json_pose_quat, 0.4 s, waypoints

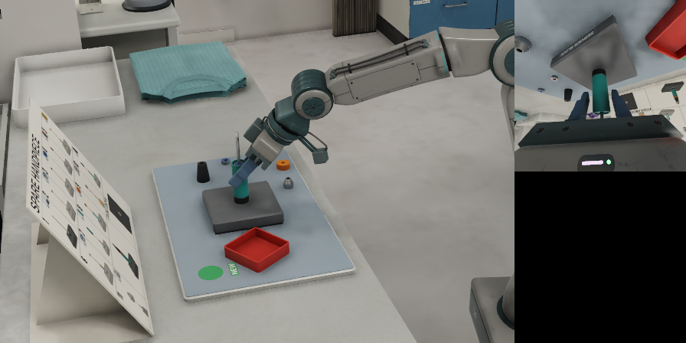R 633 -66 95, 62 -15 -77, 24 97 1, 41. Base. Camera 529 1363 852, 4 -88 -47, -100 -2 -5
{"arm": {"position": [0.633, -0.066, 0.095], "rotation": [0.338, 0.115, 0.933, -0.038], "gripper": 0.041}, "base": [0.000, 0.000, 0.000]}

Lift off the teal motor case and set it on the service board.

{"arm": {"position": [0.633, -0.066, 0.091]}}
